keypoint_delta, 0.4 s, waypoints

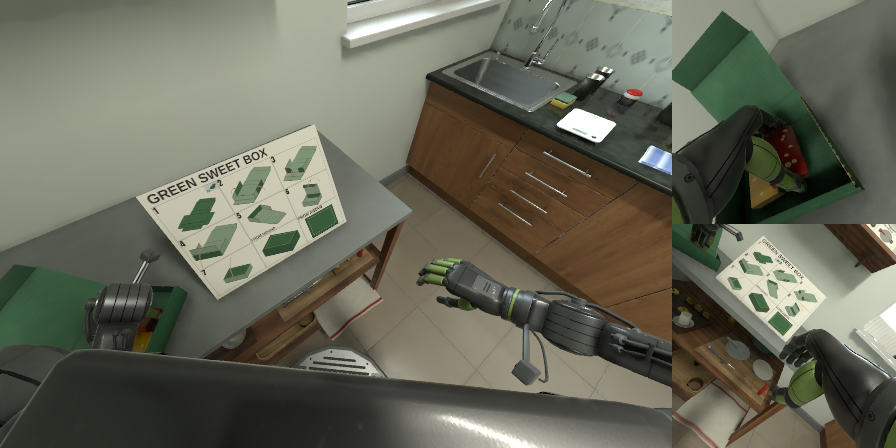R 216 518 181, -32 91 28, -70 -42 57, 44, tips 15 17 124, 21 77 125, 4 76 125, -12 77 122, -28 79 109. L -477 587 144, -9 100 3, 100 9 -5, 86, tips 15 9 124, 21 -94 127, 4 -91 126, -13 -91 122, -27 -90 109. Base. Head 5 55. Camera 1434, 0 82 57, 100 0 0

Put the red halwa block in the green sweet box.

R500499501504503496497500501t500500500m500500500r500500500l500500500 L500500505485499511515501509t500490502i500500499m500504500r500500500l500499499 B500500500
